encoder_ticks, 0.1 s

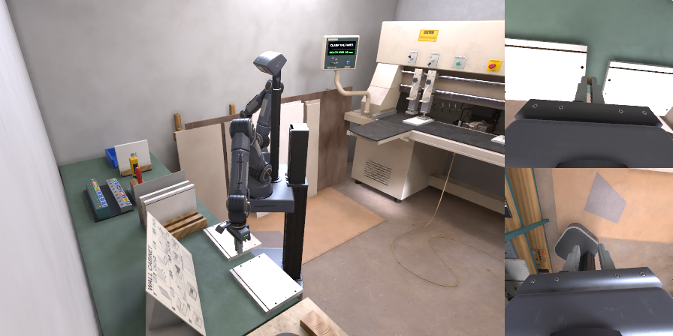R joints 24 -17 -31 133 -27 48 6, 150 -418 156, 1 0 -100, -71 -71 0, 34. L joints 52 19 -32 99 10 46 -51, 134 614 95, 0 -1 -100, 60 -80 1, 6. Torso joints 577. Base. Camera 42 1611 946, 3 -90 -43, -100 -3 -1
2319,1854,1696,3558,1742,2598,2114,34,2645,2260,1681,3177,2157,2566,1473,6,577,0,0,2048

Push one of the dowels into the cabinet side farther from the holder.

2319,1854,1696,3558,1742,2597,2113,34,2687,2298,1696,3168,2190,2533,1425,0,577,0,0,2048
